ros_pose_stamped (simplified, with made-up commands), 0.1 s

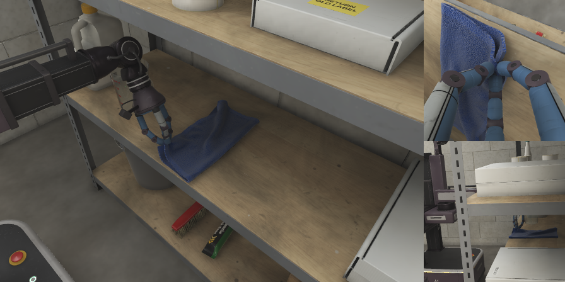R 642 -159 572, 0 -50 -87, 23 85 -48, 5, tips 0 -9 148, 10 6 148, -9 7 149. Camera 223 -709 1176, 55 50 -67, 67 -74 1
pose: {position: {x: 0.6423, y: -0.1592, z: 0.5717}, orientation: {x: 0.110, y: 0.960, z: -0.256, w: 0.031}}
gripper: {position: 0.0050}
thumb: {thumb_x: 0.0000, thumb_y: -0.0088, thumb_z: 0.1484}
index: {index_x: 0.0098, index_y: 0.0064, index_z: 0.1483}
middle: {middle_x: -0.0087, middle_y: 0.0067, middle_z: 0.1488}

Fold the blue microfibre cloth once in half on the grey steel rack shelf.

pose: {position: {x: 0.6430, y: -0.1614, z: 0.5746}, orientation: {x: 0.111, y: 0.957, z: -0.265, w: 0.048}}
gripper: {position: 0.0000}
thumb: {thumb_x: 0.0000, thumb_y: 0.0050, thumb_z: 0.1415}
index: {index_x: -0.0058, index_y: -0.0030, index_z: 0.1394}
middle: {middle_x: 0.0068, middle_y: -0.0038, middle_z: 0.1396}
